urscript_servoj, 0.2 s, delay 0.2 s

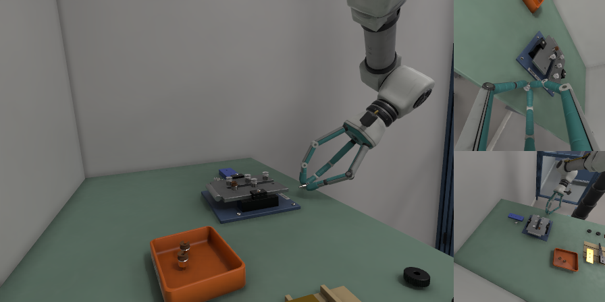R joints 80 -13 145 136 3 -92 -70, 353 -360 914, 70 -25 -67, 1 -93 37, 10, tips 0 -13 199, 7 4 198, -11 8 200. Torso joints 533. Base. Camera 723 140 1111, -34 -92 -19, -93 35 -6
servoj([1.4022, -0.2351, 2.5269, 2.3720, 0.0460, -1.6074, -1.2267])
rq_move(240)
set_thumb([0.000, -0.013, 0.199])
set_index([0.007, 0.004, 0.198])
set_middle([-0.011, 0.008, 0.200])
set_torso([0.533])
set_base([0.000, 0.000, 0.0000])

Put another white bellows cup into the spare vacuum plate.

servoj([1.4727, -0.2185, 2.4868, 2.3784, -0.0855, -1.5410, -1.1735])
rq_move(255)
set_thumb([0.000, -0.009, 0.198])
set_index([0.006, 0.004, 0.198])
set_middle([-0.006, 0.003, 0.197])
set_base([0.000, 0.000, 0.0001])
